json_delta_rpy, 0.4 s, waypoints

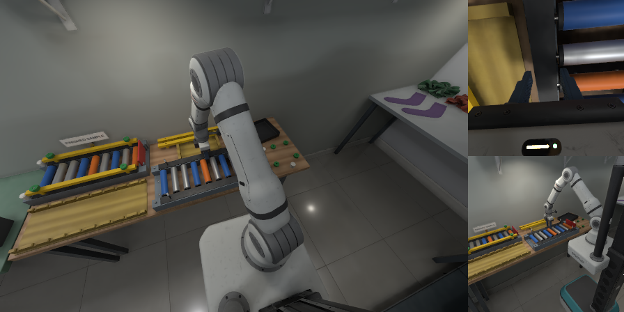R 559 127 59, 0 0 -100, -100 -4 0, 43. Base. Camera -4 129 740, 59 -17 -79, -28 -96 0

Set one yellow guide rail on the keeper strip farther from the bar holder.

{"arm": {"position": {"x": 26.7, "y": -6.6, "z": 40.5}, "rotation": {"roll": -0.1, "pitch": 0.2, "yaw": 0.6}, "grip": 0.29}, "base": {"forward": 0.8, "left": 0.0, "turn_left": 0.0}}
